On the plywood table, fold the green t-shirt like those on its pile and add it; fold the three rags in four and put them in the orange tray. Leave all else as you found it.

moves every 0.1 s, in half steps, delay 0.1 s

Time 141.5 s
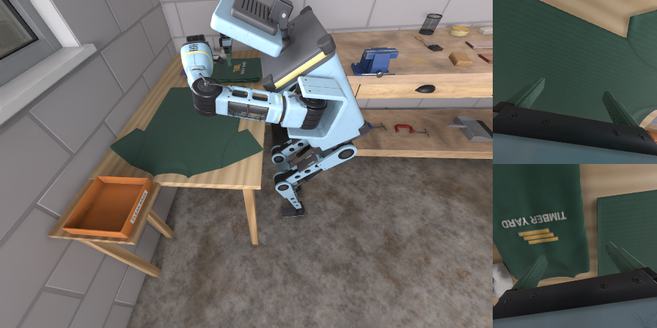C551 R464639563500600500501500400110e530605600 L443635471500600500501500400110e460594397

hold
R500494500 L500494500
R501482502e498490501 L500482500e501492502
R501464502501500502500e498480501 L500466500e502484504
R500458500e496474500 L500460500501500502500e502478504
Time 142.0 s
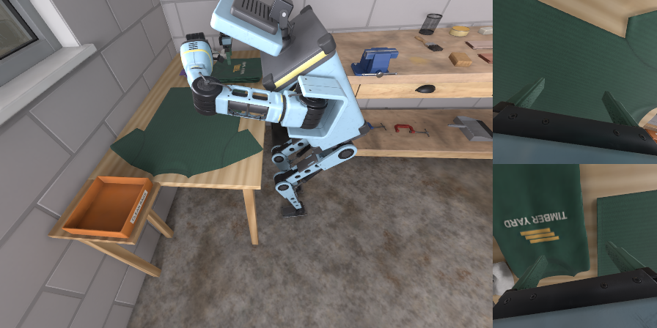C551 R464637563499600500501500400110e529604599 L443632471500600499501499400110e460593397

R500466500e496476500 L500466500e503476503
R500474500e496478502 L500472500e502476504
R500472500e498480501 L500472500e502476504
R500474500e498482501 L500474500e503478501
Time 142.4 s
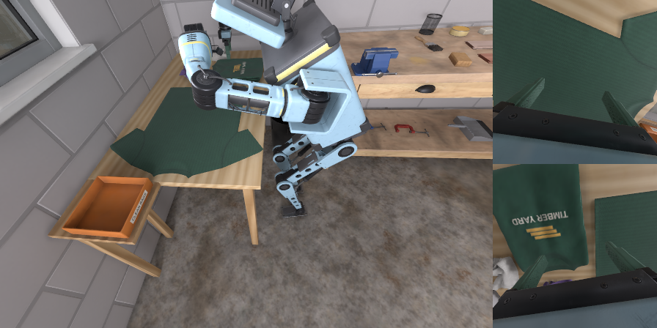C551 R464629563499600500501500400110e529599599 L443625471499600500501500400110e461588398

R500478500e498484501 L500480500e501480502
R500478500e498484501 L500478500e501480502
R500476500e498482501 L500476500e503478503
R500478500e498482501 L500478500e503478501
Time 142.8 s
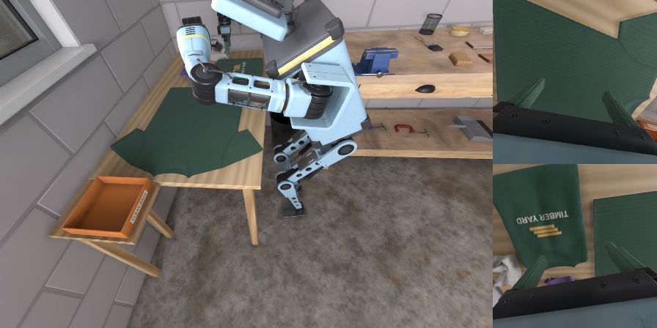C551 R464624563499600500501500400110e529595599 L443619471499600500501500400110e462583398

R500480500e498484501 L500482500e501482502
R500482500e500486500 L500482500e501482502
R500484500e500486500 L500482500e501484502
R500484500e500486500 L500484500e501484502
